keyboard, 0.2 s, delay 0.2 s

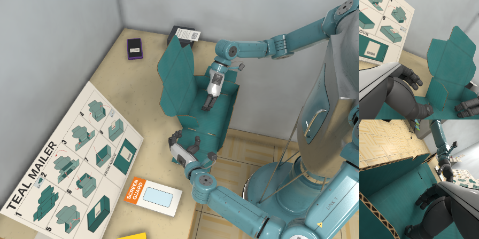R 115 831 738, -27 96 3, -23 -3 -97, 50, tips 15 14 124, 21 79 126, 4 79 125. L 31 793 542, 29 30 91, 95 0 -31, 48, tips 15 -16 124, 21 -79 125, 4 -78 125. Base. Camera 1630, 0 79 62, 100 0 0

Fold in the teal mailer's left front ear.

R> x1 L> d43 f2 s22 k2 j1 z12
